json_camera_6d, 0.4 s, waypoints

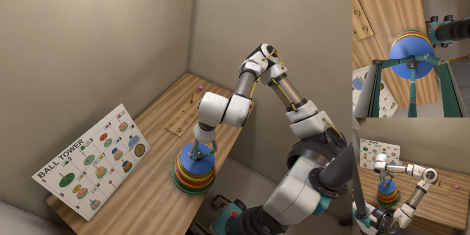R 94 155 758, -5 64 77, 17 76 -63, 28, tips 0 -18 199, 21 6 199, -15 16 199. Base. Camera 862, 5 -65 -76
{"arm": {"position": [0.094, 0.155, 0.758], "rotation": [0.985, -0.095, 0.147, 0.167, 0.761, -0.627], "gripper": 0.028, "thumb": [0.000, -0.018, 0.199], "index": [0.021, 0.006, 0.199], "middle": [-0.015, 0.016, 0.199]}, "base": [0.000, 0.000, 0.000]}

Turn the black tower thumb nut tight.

{"arm": {"position": [0.095, 0.155, 0.758], "rotation": [0.988, -0.076, 0.133, 0.144, 0.761, -0.633], "gripper": 0.014, "thumb": [0.000, 0.010, 0.188], "index": [-0.023, -0.004, 0.181], "middle": [0.013, -0.017, 0.182]}, "base": [0.000, 0.000, -0.001]}
